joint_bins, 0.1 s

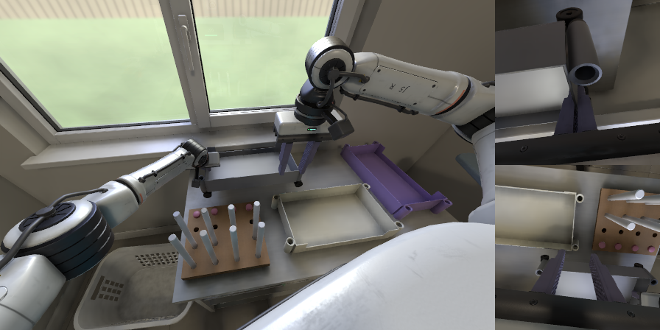R joints 96 66 -79 124 -84 100 78, 382 -281 1053, 9 -3 -100, 34 94 1, 46. L joints 74 -13 -95 33 60 -47 -138, 688 -95 858, 55 -17 -82, 29 96 -1, 3. Torso joints 403. Base. Head -25 44. Camera 145 -35 1376, 65 -31 -69, -42 -91 0

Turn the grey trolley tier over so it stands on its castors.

128 128 128 128 128 128 128 91 125 125 128 120 128 132 124 0 128 128 128 128 128 128
